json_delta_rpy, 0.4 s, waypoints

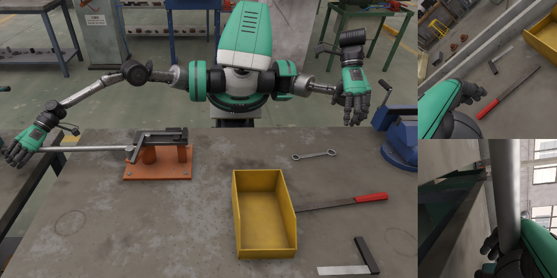R 586 -827 44, 32 -67 -67, 95 20 25, 22, tips 15 28 124, 21 65 125, 4 65 125, -12 65 122, -27 68 109. L 569 262 240, 0 0 -100, -100 0 0, 96, tips 15 12 123, 21 -106 124, 4 -106 125, -13 -107 122, -28 -104 102. Camera 1269 -168 707, -77 1 -64, 1 100 0

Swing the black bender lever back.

{"right": {"position": {"x": 9.8, "y": 3.5, "z": -0.8}, "rotation": {"roll": -0.7, "pitch": 1.0, "yaw": -1.7}, "grip": 0.07, "thumb": {"thumb_x": 1.2, "thumb_y": 4.0, "thumb_z": -0.4}, "index": {"index_x": 0.0, "index_y": -0.8, "index_z": 0.0}, "ring": {"ring_x": 0.0, "ring_y": -0.1, "ring_z": 0.0}, "little": {"little_x": 0.4, "little_y": -0.7, "little_z": 0.0}}, "left": {"position": {"x": 3.2, "y": 0.3, "z": -2.0}, "rotation": {"roll": 0.0, "pitch": 0.2, "yaw": 0.0}}}
